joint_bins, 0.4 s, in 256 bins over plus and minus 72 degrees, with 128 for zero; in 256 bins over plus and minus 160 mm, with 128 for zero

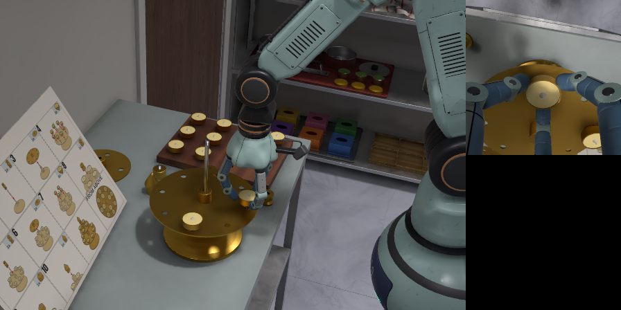R joints 7 8 129 2 36 -63, 339 -44 126, 0 1 -100, 60 80 0, 33, tips 0 -25 146, 21 12 147, -22 12 146. Torso joints 279. Base. Camera 394 942 901, -2 -82 -57, -100 -2 6

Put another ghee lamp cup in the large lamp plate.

128 130 129 128 125 128 33 128 128 128 128 128 128 128 128 128 128 128 128 128
